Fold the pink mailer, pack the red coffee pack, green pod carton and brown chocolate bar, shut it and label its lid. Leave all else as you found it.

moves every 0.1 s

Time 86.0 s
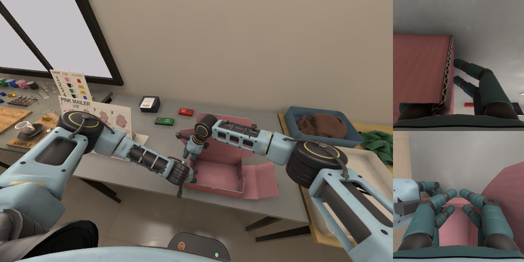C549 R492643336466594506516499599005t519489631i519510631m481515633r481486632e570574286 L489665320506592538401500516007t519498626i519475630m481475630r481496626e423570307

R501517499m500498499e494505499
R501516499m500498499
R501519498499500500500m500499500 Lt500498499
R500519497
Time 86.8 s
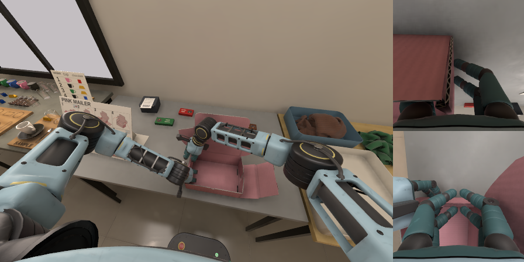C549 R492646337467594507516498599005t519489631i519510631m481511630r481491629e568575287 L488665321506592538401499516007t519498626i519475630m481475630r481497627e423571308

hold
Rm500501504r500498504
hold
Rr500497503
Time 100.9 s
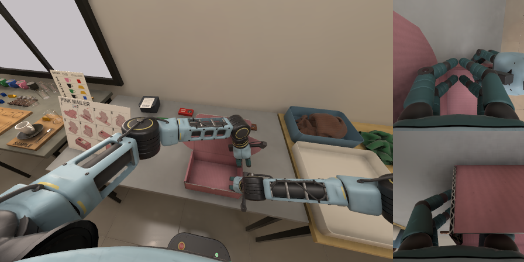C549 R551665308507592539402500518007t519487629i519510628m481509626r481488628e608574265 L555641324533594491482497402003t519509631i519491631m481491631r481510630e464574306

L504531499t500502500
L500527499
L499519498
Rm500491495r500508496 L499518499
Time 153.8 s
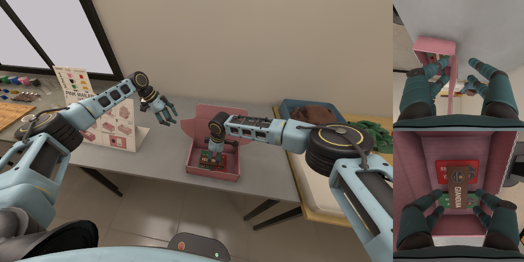C549 R524644337500600501480501402053t519466631i519535631m481535631r481465631e577561288 L471618370550587496502503600035t519526631i519475631m481474631r481526631e412568302

R531441486500500504500t500502500i500497500m500497500r500503500
R540444485500500505500t500505499i500491498m500491498r500509498
R545446485500500505500t500501500i500498500m500498500r500502500
R546447484499500505500t500505500i500493499m500493500r500507499e546475472
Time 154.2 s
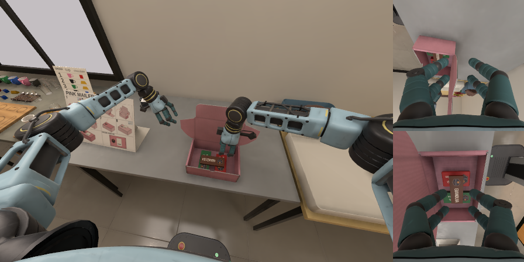C549 R535625333495600502480501402037t519473630i519526630m481526630r481474630e593551282 L471618370550587496502503600035t519526631i519475631m481474631r481526631e411568302

R546448485499500505500t500501501i500499501m500499501r500500501
R547449486499500505500t500502500i500496500m500496500r500504500
R549450489500500506500t500500501i500501500m500501500r500499500
R551453495500500507500i500501500r500499500
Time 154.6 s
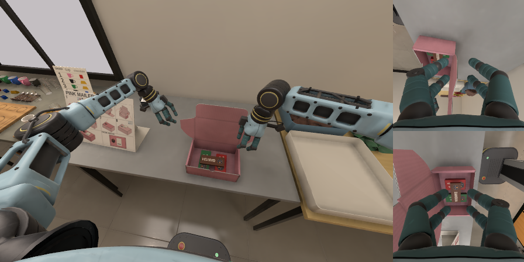C549 R550608329489599502480500402033t519475631i519523631m481524631r481477631e607544271 L471617370550587496502503600035t519526631i519475631m481474631r481526631e411567302

R551463508500500509500t500499500
R549475523500499510500e511500487
R539496539501500511500
R527513549501500510500
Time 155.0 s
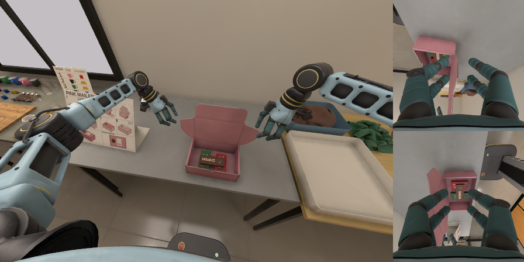C549 R566598335478597502480498402035t519474631i519525631m481525631r481475631e612544265 L471617370550587497502503600035t519526631i519475631m481474631r481526631e411568303

R517525551501500509500
R511526547502500508500
R506519531
R502510515
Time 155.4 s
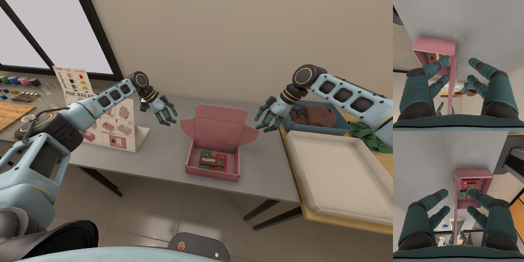C549 R571606350468595503481496402035t519474631i519525631m481525631r481475631e605550273 L471618370549587496502503600035t519526631i519475631m481474631r481526631e411567302

hold
hold
R500500499
hold
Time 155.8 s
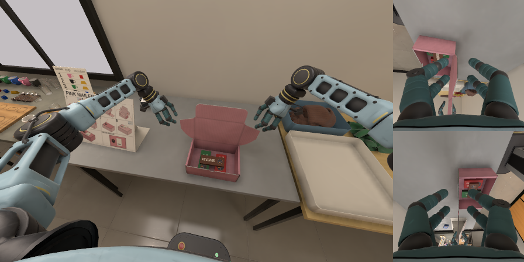C549 R571607352468595504481497402035t519474631i519525631m481525631r481475631e604551274 L471617370550587496502503600035t519526631i519475631m481474631r481526631e411568302

hold
R497509499t500503499i500497499m500497499r500504499 L505508498t500496499i500503500m500504500r500497500
R494518499t500511497i500484496m500484496r500516496 L510516498t500488497i500516496m500516496r500484496
R492525499499501500500t500504499i500495499m500495499r500505499e493509505 L513522497t500495499i500506499m500506499r500495499
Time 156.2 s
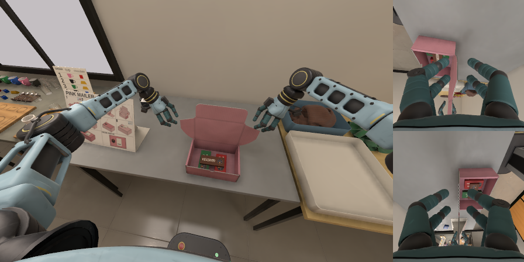C549 R570609352468595504481497402028t519478630i519521630m481522630r481479630e604552275 L473620370550587496502503600027t519521630i519478630m481478630r481522630e412569303

R491527500t500512497i500481494m500482494r500518494e491508507 L515524498t500487496i500519494m500519494r500481494
R491527500t500497502i500506502m500506502r500494502 L515525498t500504501i500494502m500494502r500505502
R492526500t500501502i500500503m500501503r500500503 L514524498500500500500t500499501i500500502m500500502r500500502e514508504
R494518499t500500503i500502504m500503504r500498504 L510517498t500501502i500498503m500493503r500502503
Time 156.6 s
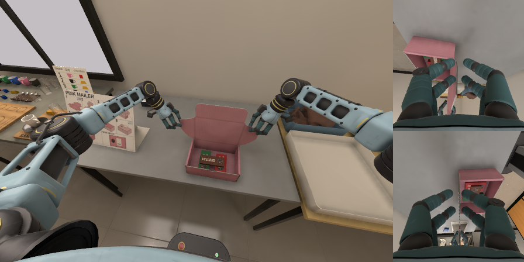C549 R567618352468595503480496402018t519482630i519515630m481516629r481485630e601555276 L477628370550587496502503600017t519517630i519485630m481484630r481516629e416572303

Rt500503501i500499502r500501502 Lt500498501i500501501
Rt500505500i500496500m500496500r500505500 Lt500497501i500503501r500497501
Rt500506500i500494500m500495500r500506500 Lt500496501i500504501r500496501
Rt500506500m500495500 L500499498t500496500r500496500
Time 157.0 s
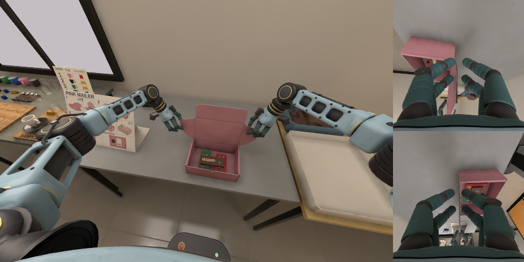C549 R566621353468595503480496402010t519487631i519512631m481514631r481488631e601556277 L479631370550587496502503600011t519514631i519487631m481482631r481513631e417572304

Rt500506500i500495500m500495500r500505500 Lt500495500i500505500r500495500
Rt500506500i500494500m500495500r500505500 Lt500494500i500506500r500495500
Rt500506500m500495500r500505500 Li500506499r500495500
Rt500502499i500498499m500498499r500502499 Lt500495500i500505500r500495500
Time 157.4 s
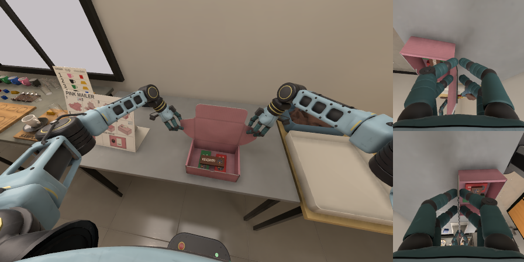C549 R566621353468595503480496402000t519492632i519508632m481509632r481493632e601556277 L479631370550587496502503600000t519508631i519493631m481482631r481508631e417572304

Rt500510494i500484491m500484492r500515492 Lt500496499i500506498m500505499r500495498
Rt500519488i500470480m500471481r500528481 Lt500488494i500517491m500518494r500484492
Rt500524484i500463472m500464474r500535473 Lt500493497i500511495m500511497r500492496
Ri500465473m500466475r500534474 Lt500496499i500506498m500503500r500498500
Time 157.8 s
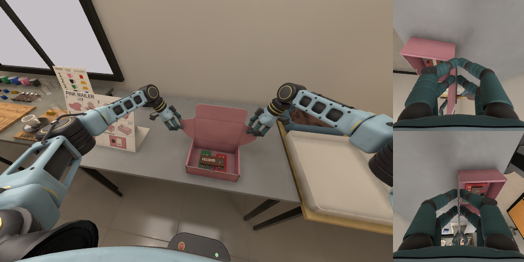C549 R566621353468595503480496402000t519494630i519507631m481507630r481495630e601556276 L479631370550587496502503600000t519506631i519494631m481487630r481503629e417572304

R500499498500501500500r500533475 L500499497500499500500t500498499i500505498r500499500
R499499495500508500500 L499499488500495500500
R498499492501515500500 L499499478501489501500i500505497
R497498490501521499500 L499499473501484501500m500502499
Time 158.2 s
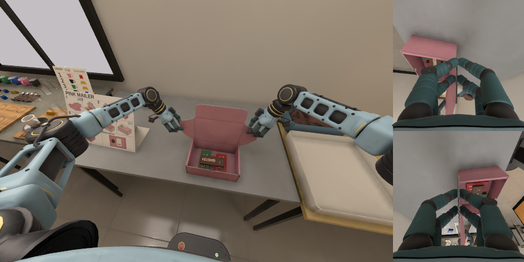C549 R566622351468595507470497405000t519494630i519506631m481507630r481495630e603556275 L478631366549587500495503600000t519506631i519494631m481487630r481504630e413572301

R496498488501523499500 L501499473502480500500
R495498489501524499500 L503499476501479499500
R495499489501524500500 L505500478502478499500
R494500489502524500500 L506500479502478499500
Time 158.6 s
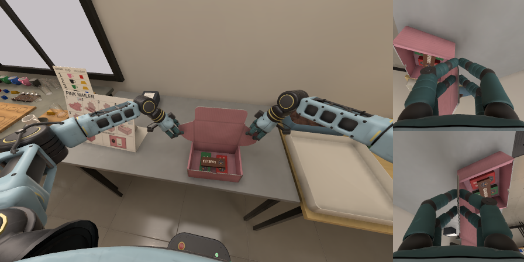C549 R565621349473595516445498416000t519494630i519506630m481507630r481495630e608554270 L479631359547587515470500595000t519506631i519494631m481488630r481504631e403572295

R494499489502525500500 L507501480502478499500t500498498i500504498
R493499488503525500500 L508500480502478499500
R492500489503524500500e505490494 L508501480503478499500t500498499r500496498
R492500489503524500500e504491496 L509502481503478498500e495501495
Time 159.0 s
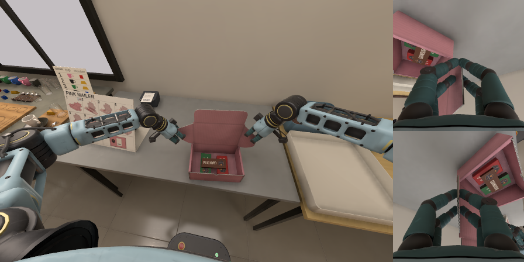C549 R562622346479594526424501435000t519494630i519506630m481507630r481495630e612552267 L481631353542586529447498585000t519507631i519494631m481488630r481505631e398571292

R491500489503524500500e502492497 L510502482503478498500e498501498
R491500490504524501500e502495497 L511503483503478498500
R491501490504524501500 L512503484504478498500
R490501490505524501500 L513504484504478497500
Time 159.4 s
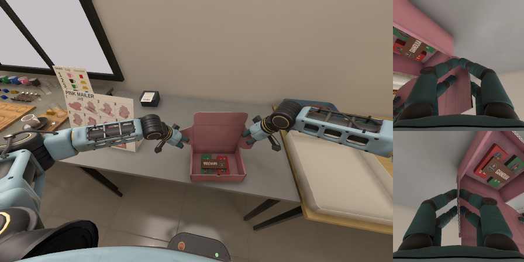C549 R560621343487593535409503458000t519494630i519506630m481507630r481495630e613548266 L485631348535584542427496568000t519507631i519494631m481488630r481507631e398572291

R490501490505524501500 L513503485505478497500
R489502491506524501500 L514504485505478496500
R489502491506524502500 L514505486505479496500t500489494i500517491m500514494r500481490
R488503492507523502500 L516505487505479496500t500480488i500529480m500527485r500468479
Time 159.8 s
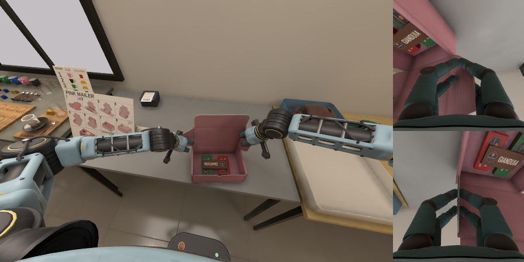C549 R557622340497590543401504486000t519494630i519506630m481506630r481494631e612548267 L488632344527579555412497547000t519505630i519495630m481490629r481507631e401577292

R488503492507523502500 L517506488505479496500t500476484i500535473m500531479r500463472
R487503492507522502500 L518507490505479496500t500477486
R487504492508522503500t500522486m500470477r500536473 L518508490506479496500m500527481
R487506491510520503500 L517511491508481495500
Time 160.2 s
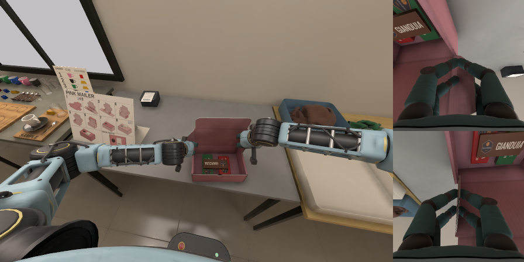C549 R554623338508586550401501513000t519494630i519506631m481504629r481491631e610550269 L493634341515574565403499524000t519504629i519495630m481495627r481509632e408585294

R487509489513517502500 L514514490511485494500i500535474m500525483
R489512486517510499500t500522487m500472479e493513506 L509519491515492495500e514517495
R490516483520502497500 L503523491518499496500e504516487
R492518482521496494500 L499526493520505498500
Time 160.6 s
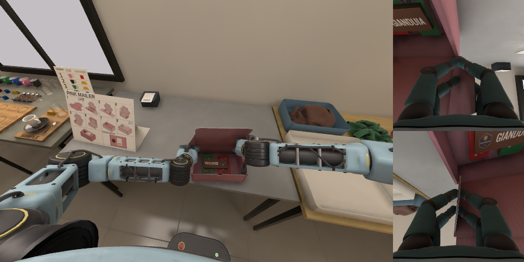C549 R553627335515577562403498526000t519494630i519507631m481503629r481491631e608555272 L494638339511562578401502512000t519504629i519494630m481496627r481510632e413592293

R493518482520493493500t500517491i500472482m500479486r500531481 L497528495519507499500
R493517485513494495500t500506497i500490495m500493496r500512494 L497525494513506500500
R494515490507495497500t500499500i500502500m500502500r500500499 Lm500521485r500460471
Rt500498500i500504501m500505501r500499499 Lm500521486
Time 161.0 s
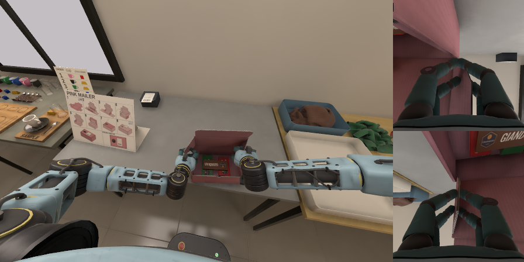C549 R551631331515563576402499520000t518492630i519508631m481503628r481486633e608561271 L494642339517545588402501519000t519504629i519495630m481498625r481510632e412596288

Rt500496500i500505500m500507501r500498499
Rt500485500i500515500m500518502r500490498
R500500499t500483500r500489498
Rt500484500i500510501r500490498 Lt500480488i500532477m500518489r500463475
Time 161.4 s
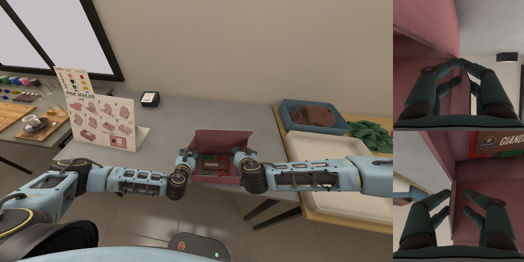C549 R551631330515563577402500519023t518479631i519519631m481516630r481478631e608561271 L494642338517545588402501519000t519504629i519495630m481498625r481510632e412596288

Rt500491499i500504500m500507500 Lt500486492i500524485m500511495r500470483
Rt500496500m500503501r500500499 Lt500493496i500515492m500502500r500479490
Rt500503499i500492498m500493498r500507499 Lt500499499i500505497m500493503r500489495
Rt500516497i500477492m500477492r500523494 Lt500501500i500502499m500492504r500491497
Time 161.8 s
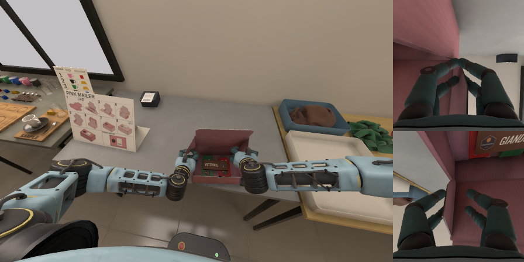C549 R551631330515563576402500519031t518472630i519519630m481519630r481474630e608561271 L494644337517546587402501519000t519506630i519495630m481493627r481509632e412596287

Rt500526492i500466483m500466483r500536485 Lr500492497
Rt500524491i500469481m500469481r500536482 Li500501499
Rt500493503i500518505m500519506r500491503 Lt500499499
Rt500487506i500525507m500528509r500489504
